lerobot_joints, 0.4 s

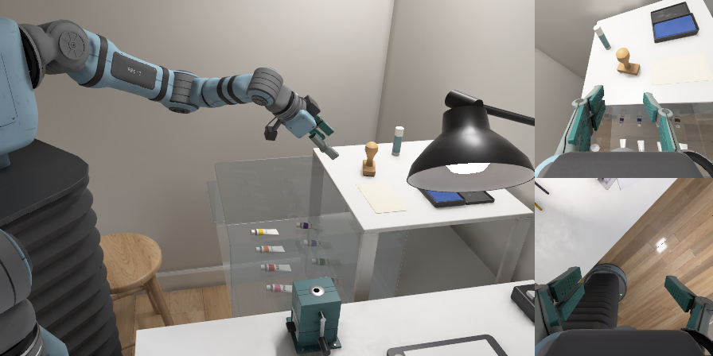R joints 70 0 46 0 -115 0, 552 -212 319, 0 0 -100, 0 -100 0, 120. L joints 14 59 97 18 -88 40, 414 609 308, 33 64 -69, 70 -66 -28, 63. Torso joints 345. Camera 861 -308 773, -49 73 -49, 83 56 2
{"right_j1.pos": 69.7, "right_j2.pos": 0.0, "right_j3.pos": 45.6, "right_j4.pos": -0.1, "right_j5.pos": -115.3, "right_j6.pos": 0.0, "right_grip.pos": 100, "left_j1.pos": 14.2, "left_j2.pos": 58.7, "left_j3.pos": 97.0, "left_j4.pos": 17.9, "left_j5.pos": -87.9, "left_j6.pos": 40.4, "left_grip.pos": 52, "t1.pos": 345.4}

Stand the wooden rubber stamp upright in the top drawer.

{"right_j1.pos": 69.7, "right_j2.pos": 0.0, "right_j3.pos": 45.6, "right_j4.pos": 0.0, "right_j5.pos": -115.3, "right_j6.pos": -0.1, "right_grip.pos": 100, "left_j1.pos": 37.1, "left_j2.pos": 53.5, "left_j3.pos": 68.7, "left_j4.pos": 20.2, "left_j5.pos": -82.1, "left_j6.pos": 30.6, "left_grip.pos": 52, "t1.pos": 345.4}
